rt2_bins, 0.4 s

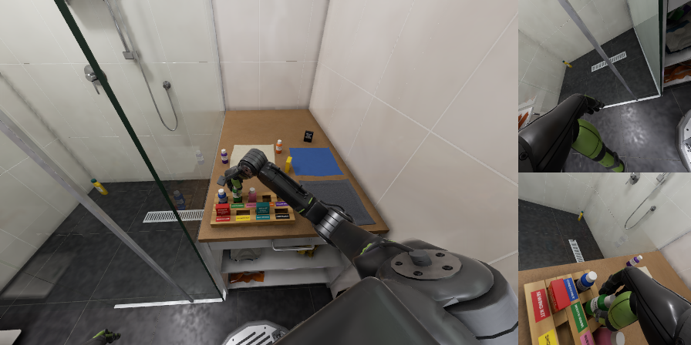R 553 -163 909, -1 0 -100, 97 24 -1, 26, tips 16 25 124, 22 64 125, 4 66 126, -13 59 122, -28 61 109. L 281 321 723, -17 0 -98, -98 0 17, 96, tips 15 12 123, 21 -106 124, 4 -106 125, -13 -107 122, -28 -104 102. Base. Head -27 42. Camera 96 -37 1422, 66 -34 -67, -45 -89 0

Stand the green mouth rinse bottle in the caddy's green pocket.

0 128 127 123 128 128 128 228 128 128 128 128 128 128 128 128 128 128 128 128 128 128 128 128 128 128 128 128 128 0 128 128 128 128 128 128 128 128 128 128 128 128 128 128 128 128 128 128 128 128
